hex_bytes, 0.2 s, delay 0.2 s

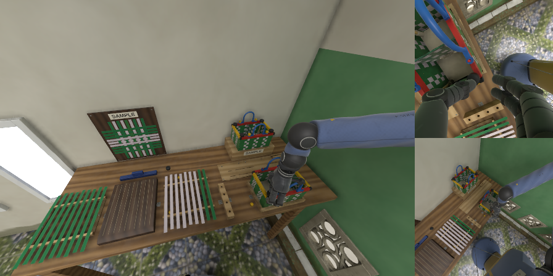R 309 641 333, 1 100 0, -31 0 -95, 32, tips 0 -28 176, 15 26 178, -15 26 178. Base. Camera 828, 0 64 76, 100 0 0

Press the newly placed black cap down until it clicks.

8077F884A800800800CB6800800800800800800800800800800800800
